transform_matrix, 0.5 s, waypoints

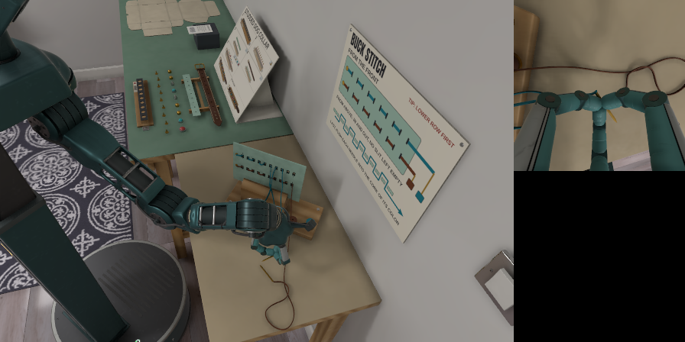R 234 -547 50, 0 -15 -99, -100 -6 1, 0, tips 0 -6 137, 10 6 137, -6 3 137. Base. Camera -194 -753 889, 56 37 -74, 59 -81 4
matrix: 0.060 -0.998 0.000 0.234 -0.987 -0.060 -0.150 -0.547 0.149 0.009 -0.989 0.050; gripper: 0.000; thumb: 0.000 -0.006 0.137; index: 0.010 0.006 0.137; middle: -0.006 0.003 0.137
base: 0.000 0.000 0.000

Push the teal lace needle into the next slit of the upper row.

matrix: 0.168 -0.985 -0.043 0.160 -0.861 -0.125 -0.493 -0.625 0.480 0.120 -0.869 0.148; gripper: 0.005; thumb: 0.000 0.009 0.125; index: -0.008 -0.004 0.122; middle: 0.013 -0.007 0.120
base: 0.000 0.000 0.001
